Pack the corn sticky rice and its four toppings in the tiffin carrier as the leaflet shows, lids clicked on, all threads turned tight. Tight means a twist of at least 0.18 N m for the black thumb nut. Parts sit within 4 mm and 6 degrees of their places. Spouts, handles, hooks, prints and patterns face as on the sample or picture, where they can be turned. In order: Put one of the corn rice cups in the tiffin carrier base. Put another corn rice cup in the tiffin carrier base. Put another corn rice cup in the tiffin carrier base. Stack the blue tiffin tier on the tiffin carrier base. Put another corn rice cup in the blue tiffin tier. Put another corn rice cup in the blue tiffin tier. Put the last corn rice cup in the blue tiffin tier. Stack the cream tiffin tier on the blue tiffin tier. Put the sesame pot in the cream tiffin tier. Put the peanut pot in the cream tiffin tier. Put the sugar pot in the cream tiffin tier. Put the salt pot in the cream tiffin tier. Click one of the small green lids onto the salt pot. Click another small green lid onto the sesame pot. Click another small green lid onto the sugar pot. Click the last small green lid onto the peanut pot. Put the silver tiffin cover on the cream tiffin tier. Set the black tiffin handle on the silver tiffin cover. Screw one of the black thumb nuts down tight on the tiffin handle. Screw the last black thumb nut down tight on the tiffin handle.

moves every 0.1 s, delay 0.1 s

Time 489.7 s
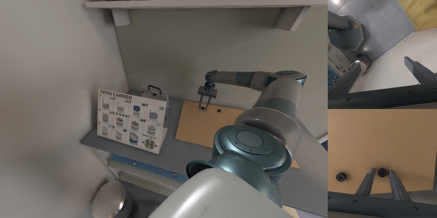C542 R579647417501600500413501549041e617555346 L374570158500600500429500430128e425520092 E455541

hold
hold
R501499499500500500479
hold
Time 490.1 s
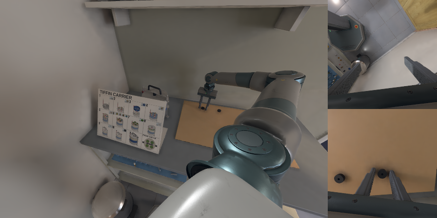C542 R579648417501600500413501549041e617555346 L374570158500600500429500430128e425520092 E455541

hold
R500499499
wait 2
R500493499500500500492
R499485499500499500500
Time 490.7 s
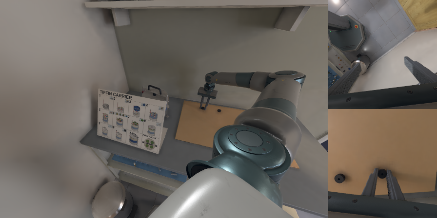C542 R579648417501600500413501549025e617555346 L374570158500600500429500430128e425520092 E455541

R494471498501496500500
R486461495500493500500
R474457492500487500500e502500499
R463458489500481500500e496502505
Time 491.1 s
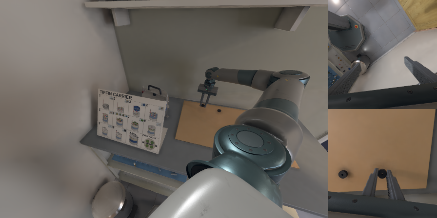C542 R576639416501600500411500545024e618554345 L374570158500600500429500430128e425520092 E455541

R457462487500477500500e493502509
R454463486500476500500e490501512
R453464485499475500500
R453464485499475500500
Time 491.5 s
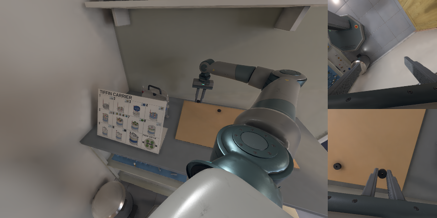C542 R562626412501600501402501521024e617554347 L374570158500600500429500430128e425520092 E455541

R453464485500475500500
R454464485500476500500
R454464485500476500500
R453463486499475500500
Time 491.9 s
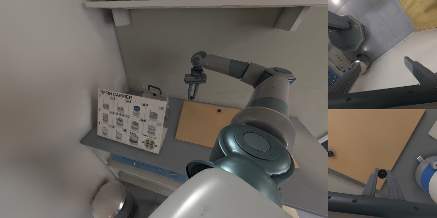C542 R547614408501600501400501492024e612554352 L374570158500600500429500430128e425520092 E455541

R454464486499475500500
R453464486500475500500
R454464485500476501500
R454464485500475501500e466491522
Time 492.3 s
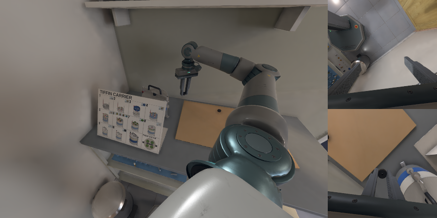C542 R531603403501600501407501464024e603554359 L374570158500600500429500430128e425520092 E455541

R454464485500475500500e464488522
R454464485500476500500
R456466486500477500500
R460469487500479500500
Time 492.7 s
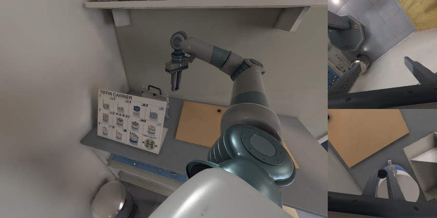C542 R516591399500600501420501440024e591551367 L374570158500600500429500430128e425520092 E455541

R470476490500484500500
R480483493500489500500
R490490496
hold
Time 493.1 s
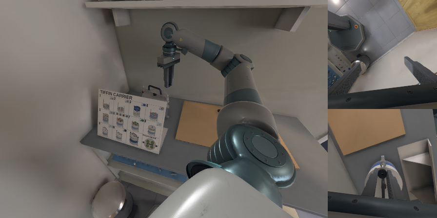C542 R506584396500600501433501426024e582548372 L375570158500600500429500430128e425520092 E455541

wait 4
R501500499
hold
hold
hold
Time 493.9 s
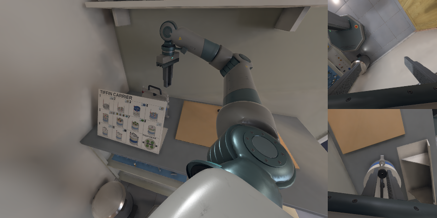C542 R505583396500600501433501426024e580547372 L374570158500600500429500430128e425520092 E455541

R501506500500499500500
R501514500
R502527500
R502535500
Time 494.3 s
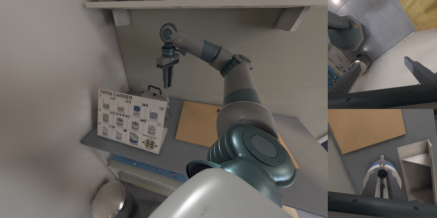C542 R505586396500600501434501425024e581548372 L374570158500600500429500430128e425520092 E455541

R502534500
R502529500
R502521500
R501516499
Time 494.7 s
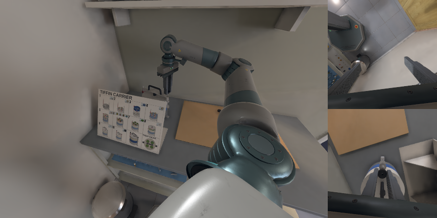C542 R506597396500600501434501425024e583551371 L374570158500600500429500430128e425520092 E455541

R500513499
R500511499
hold
hold
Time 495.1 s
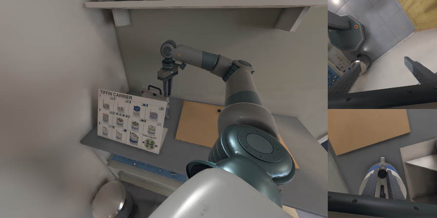C542 R506602396500600501434501425024e584553371 L374570158500600500429500430128e425520092 E455541

hold
hold
R501502499499521500500
R501502499499543501500e500497499
R501502499500561501500
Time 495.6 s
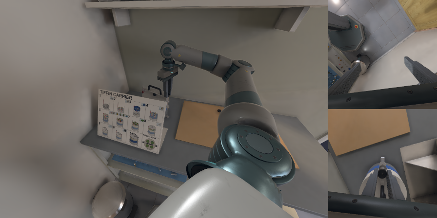C542 R506602396500600501431501428024e584553371 L374570158500600500429500430128e425520092 E455541

R501502499500567500500
R501502500500569501500
R501502500500569501500
R501502500500569501500
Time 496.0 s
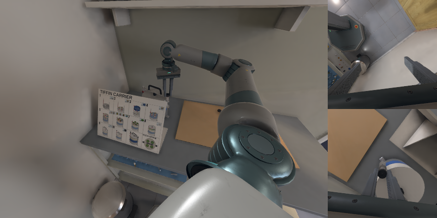C542 R506601396501600500400501491024e584552371 L374570158500600500429500430128e425520092 E455541

R501502500500569501500
R501502500500569501500e501498499
R502502499500569500500
R502502499500569500500
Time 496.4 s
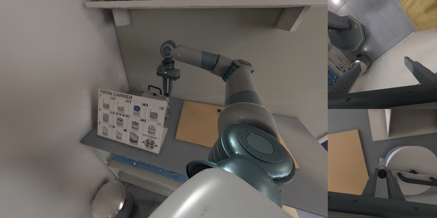C542 R505601396501600500423501564024e584553371 L374570158500600500429500430128e425520092 E455541

R502502499501569500500
R502502499501569500500
R502502499501569500500
R502502499501569500500e501497499
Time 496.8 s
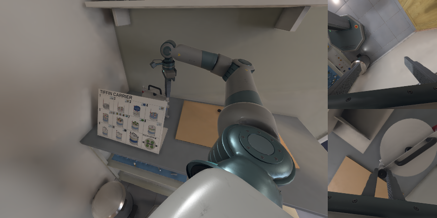C542 R505601396500600499490501599024e584552371 L374570158500600500429500430128e425520092 E455541

R502502499500569500500
R502502499500569500500
R502502498500569500500
R502502498500569499500
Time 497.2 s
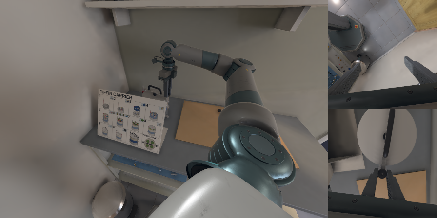C542 R505601397500600499563501578024e585552371 L374570158500600500429500430128e425520092 E455541

R502502498500569499500
R502502498500569499500
R502502498500569499500e499498500
R501502498500569499500
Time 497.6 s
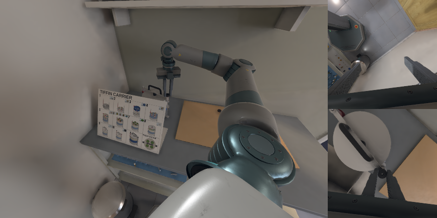C542 R505601397499600500599501510024e585552370 L374570158500600500429500430128e425520092 E455541

R501502498500569499500
R501502498499569500500
R501502498499569500500
R501502498499569500500e499498500
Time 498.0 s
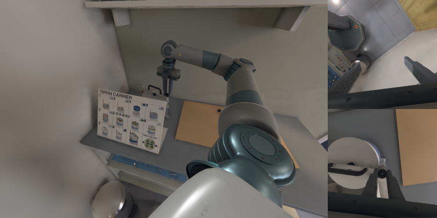C542 R505601397499600500578501437024e585551370 L374570158500600500429500430128e425520092 E455541

R501502498499565500500
R501502498499547500500
R501502498499526500500
hold
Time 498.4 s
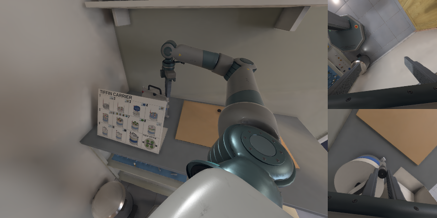C542 R506601397500600501517501401024e585551370 L374570158500600500429500430128e425520092 E455541

hold
hold
hold
R500502499499500500512
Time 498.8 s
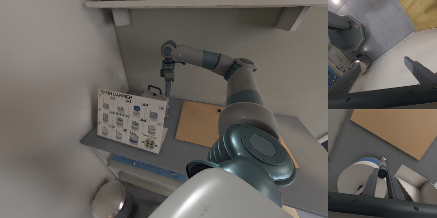C542 R506601397500600501509501400024e585551370 L374570158500600500429500430128e425520092 E455541

hold
hold
R501499499
R501498499500488500500
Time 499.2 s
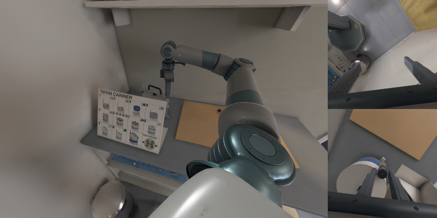C542 R505602396500600500509500400036e585551370 L374570158500600500429500430128e425520092 E455541

R501498499500467500500
R501499499500446500500
R501499499500434500500
R501499499500430500500e500500500
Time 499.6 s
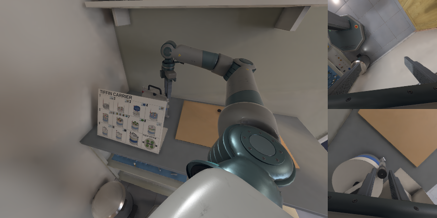C542 R506602396500600500537500407036e585551370 L374570158500600500429500430128e425520092 E455541

R500499499500429500500
R500499499500429501500
R500499499500429501500
R501499499500429501500e499499500
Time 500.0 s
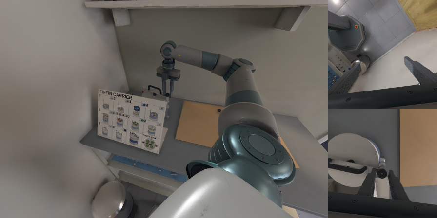C542 R505602396500600500593500462036e584552371 L374570158500600500429500430128e425520092 E455541

R501499499500428500500
R501499499500428500500
R501499499500428500500
R501499500500429500500
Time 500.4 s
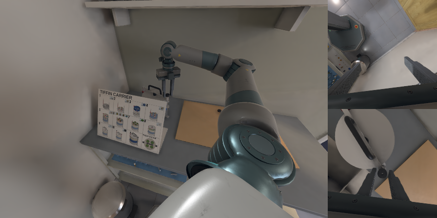C542 R506602396500600499591500542036e584552371 L374570158500600500429500430128e425520092 E455541

R501499500500429500500e499498500
R501499499500429500500
R501499499500429501500
R501498499500428501500
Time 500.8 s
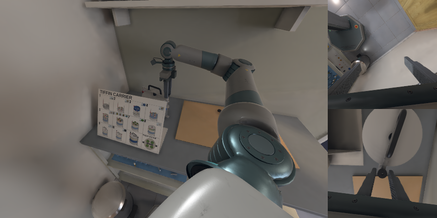C542 R506602396501600500532500595036e584552371 L374570158500600500429500430128e425520092 E455541

R501499499500428500500
R500499499500428500500
R500499499500429500500
R500499500500429500500e499498500
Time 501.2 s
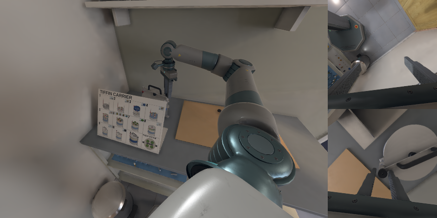C542 R506602396500600500461500592036e584552371 L374570158500600500429500430128e425520092 E455541

R501499500500429500500
R501499499500429500500
R501499499500429500500
R501499499500429500500
